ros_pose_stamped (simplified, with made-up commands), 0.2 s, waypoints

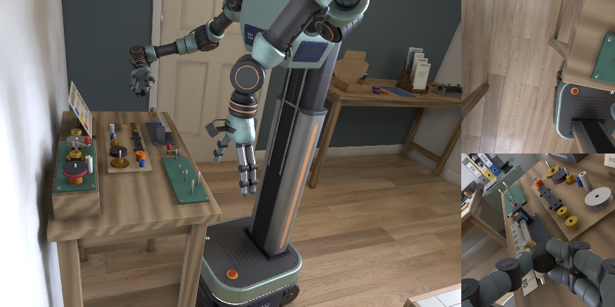R 394 -383 115, 17 91 -37, 77 -36 -53, 10, tips 0 -12 145, 12 15 146, -12 15 146. L 411 361 167, 0 0 -100, 0 -100 0, 126, tips 0 75 145, 12 -74 147, -12 -74 147. Base. Camera 800 919 561, -50 -74 -45, -86 49 15
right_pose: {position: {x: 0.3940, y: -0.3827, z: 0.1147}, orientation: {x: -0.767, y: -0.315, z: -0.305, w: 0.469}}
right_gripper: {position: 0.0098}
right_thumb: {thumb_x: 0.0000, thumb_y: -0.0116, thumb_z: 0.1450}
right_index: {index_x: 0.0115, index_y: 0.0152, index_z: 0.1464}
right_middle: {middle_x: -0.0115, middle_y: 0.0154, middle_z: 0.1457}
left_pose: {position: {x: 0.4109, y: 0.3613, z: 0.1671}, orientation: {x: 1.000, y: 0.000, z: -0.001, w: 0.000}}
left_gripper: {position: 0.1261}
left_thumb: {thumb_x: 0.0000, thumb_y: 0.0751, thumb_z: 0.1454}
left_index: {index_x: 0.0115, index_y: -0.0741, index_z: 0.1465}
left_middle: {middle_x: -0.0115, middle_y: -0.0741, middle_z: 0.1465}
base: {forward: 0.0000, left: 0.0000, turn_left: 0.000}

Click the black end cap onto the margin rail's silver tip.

right_pose: {position: {x: 0.3751, y: -0.4030, z: 0.0842}, orientation: {x: -0.699, y: -0.411, z: -0.380, w: 0.444}}
right_gripper: {position: 0.0000}
right_thumb: {thumb_x: 0.0000, thumb_y: 0.0166, thumb_z: 0.1290}
right_index: {index_x: 0.0115, index_y: -0.0096, index_z: 0.1345}
right_middle: {middle_x: -0.0115, middle_y: -0.0083, middle_z: 0.1339}
left_pose: {position: {x: 0.4111, y: 0.3612, z: 0.1670}, orientation: {x: 1.000, y: 0.000, z: -0.001, w: 0.000}}
